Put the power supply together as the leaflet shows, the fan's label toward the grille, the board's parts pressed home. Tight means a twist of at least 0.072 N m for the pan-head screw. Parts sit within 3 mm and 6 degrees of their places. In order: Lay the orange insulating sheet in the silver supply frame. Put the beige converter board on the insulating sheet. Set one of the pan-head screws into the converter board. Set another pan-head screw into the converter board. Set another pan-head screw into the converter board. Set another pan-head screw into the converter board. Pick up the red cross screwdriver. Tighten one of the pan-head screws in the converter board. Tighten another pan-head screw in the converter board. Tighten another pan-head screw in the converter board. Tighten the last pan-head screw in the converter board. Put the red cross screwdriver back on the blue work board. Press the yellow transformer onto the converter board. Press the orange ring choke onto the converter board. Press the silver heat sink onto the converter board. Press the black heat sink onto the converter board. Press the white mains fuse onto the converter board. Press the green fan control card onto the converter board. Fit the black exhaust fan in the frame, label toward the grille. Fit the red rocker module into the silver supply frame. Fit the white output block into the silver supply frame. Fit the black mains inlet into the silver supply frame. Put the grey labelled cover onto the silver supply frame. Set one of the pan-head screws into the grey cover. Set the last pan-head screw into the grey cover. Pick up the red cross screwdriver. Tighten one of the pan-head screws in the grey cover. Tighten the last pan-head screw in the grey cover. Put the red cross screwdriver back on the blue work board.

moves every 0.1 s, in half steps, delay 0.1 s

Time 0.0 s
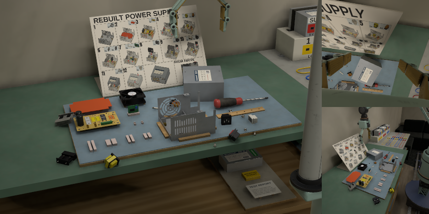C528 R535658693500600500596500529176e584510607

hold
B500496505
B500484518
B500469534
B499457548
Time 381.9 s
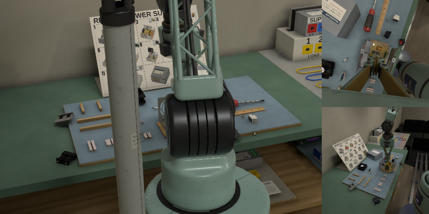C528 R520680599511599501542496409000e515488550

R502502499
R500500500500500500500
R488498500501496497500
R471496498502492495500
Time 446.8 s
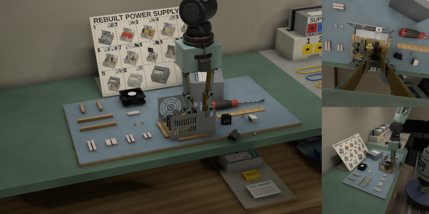C528 R528688589500600500596500528034e570497563

R500508500
R500508500
R500510500
R500512500
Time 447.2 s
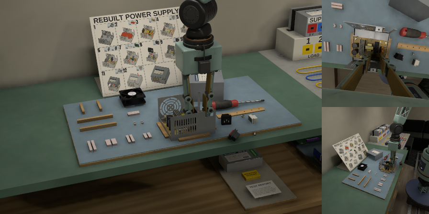C528 R528690589500600500596500528034e569498564

R500514500
hold
R500508500
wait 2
R500504500
R500500500500500500510
R500500500500500500508
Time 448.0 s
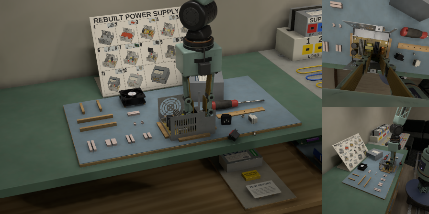C528 R528691589500600500596500528034e568498565

hold
hold
hold
hold
R499494503
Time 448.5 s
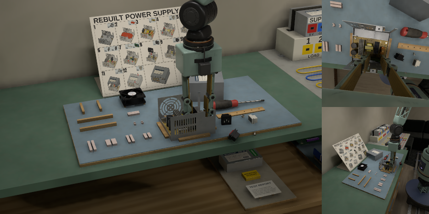C528 R528691589500600500596500528043e568498565

R499486503
R498474505
R495462507503500501500
R487444517505500502500
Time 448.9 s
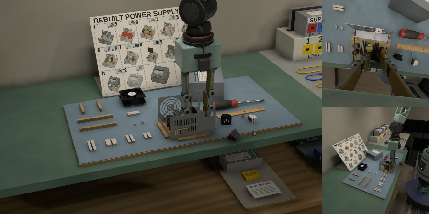C528 R527685591500600501596500528043e573495562

R471430530510500501519
R448438555515500503500
R424456573522500506540
R412478584525500507531
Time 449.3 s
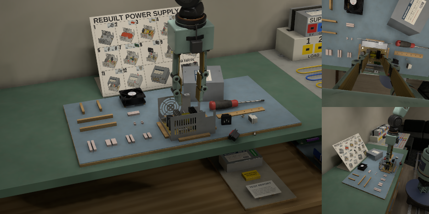C528 R516672602497599511596500528068e578492558

R409492586525500507527
R407506587525500507500
R407514587526500508500
R409522586528498509500
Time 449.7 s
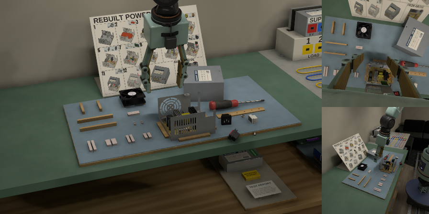C528 R496673620493596526596499528095e566499562

R409528586528498509500
R413536582527500510500
R422540574527500510500
R444536550523498508500
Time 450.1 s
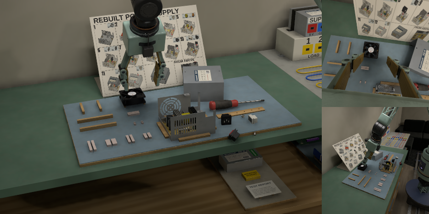C528 R478680637489590541596499528095e551510568

R466528529517498506500
R483514514
hold
hold
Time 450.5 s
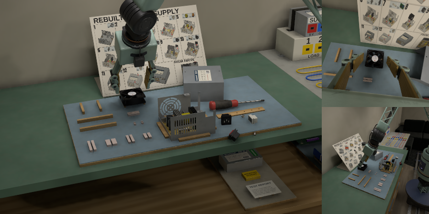C528 R474684641487587547596499528095e546514569

hold
R500500500501500502500
hold
hold
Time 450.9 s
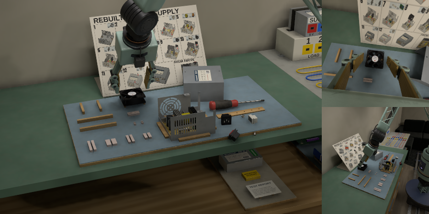C528 R474684641486587548596500528095e546514569

R500502500
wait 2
R503526501
R503550501
R499558503500498500500
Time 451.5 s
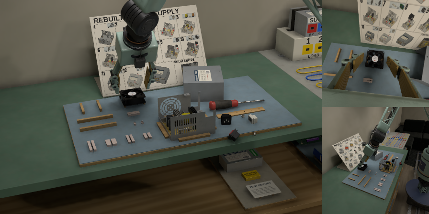C528 R474688641486587548596500528095e543517571

R500542500
R500524500
hold
hold
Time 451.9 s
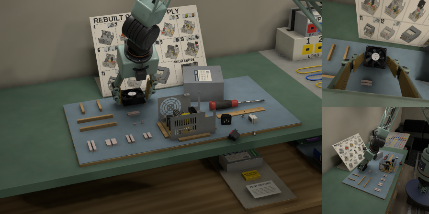C528 R474696641486587548596500529095e540521573

R500500500500500500478
hold
hold
hold
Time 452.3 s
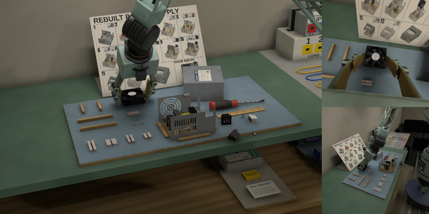C528 R474696641486587548596500529084e540521573

hold
hold
hold
R500500500500500500494
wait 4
R500496500
R502488499
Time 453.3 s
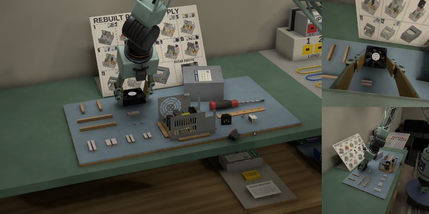C528 R474695641485587548596500529079e540521573

R503472498495496498500
R503462498491490496500
R505470497485486495500
R505488497485486495500
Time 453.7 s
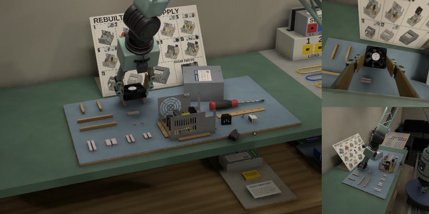C528 R475689641485590542594499535079e546516573

R506496499485486495500
R505494497485486495500
R505494497487486494500
R505496497487486494500
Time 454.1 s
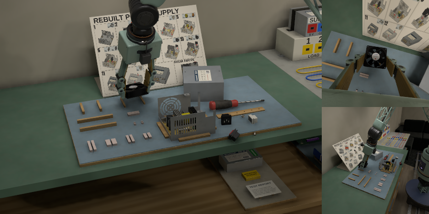C528 R476688640486594531589499545079e549515576

R507496496484484493500
R509494495483482491500
R509494495483482491500
R510496494483482491500
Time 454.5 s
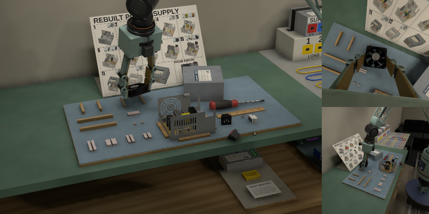C528 R478686639489598519583499556079e552515580

R510496494481478488500
R517492493476470479500
R522490490471462473500
R525490488468458468500
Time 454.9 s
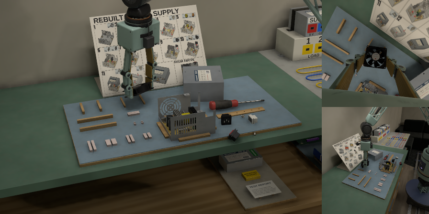C528 R481685637500600501568499573079e550519586

R525492488471458466500
R528494489476458461500
R529494490479458459500
R527496491484456456500
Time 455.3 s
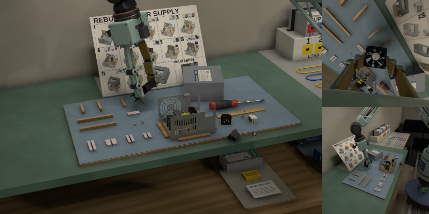C528 R487683635528595487542500591079e540531592

R529498490488456454500
R526500490491458452500
R527502491493458451500
R526506492497456451500
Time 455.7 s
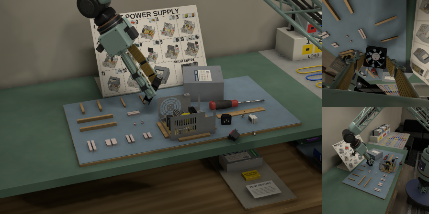C528 R493682632559580493511501599079e525546589

R524510493503454452500
R521514493507454452500
R518520495509460456500
R509528500507472468500
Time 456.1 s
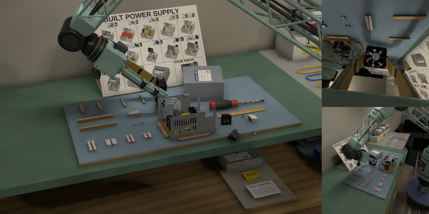C528 R497685631580557516480501598079e511560580

R503530501506484483500
R503522501503492494500
hold
R501502502
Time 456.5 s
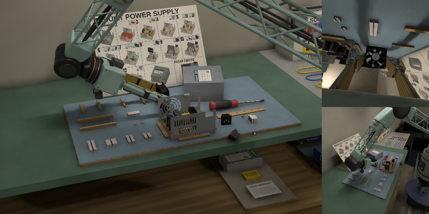C528 R498690631583549524472500596079e506566577

hold
hold
R500502500500500500513
hold
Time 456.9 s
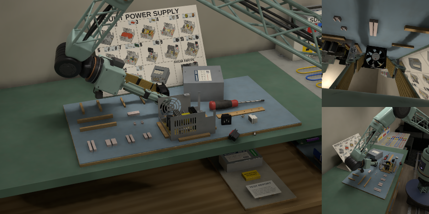C528 R498690631583550524472500596079e506566578

hold
hold
hold
hold
R492494498
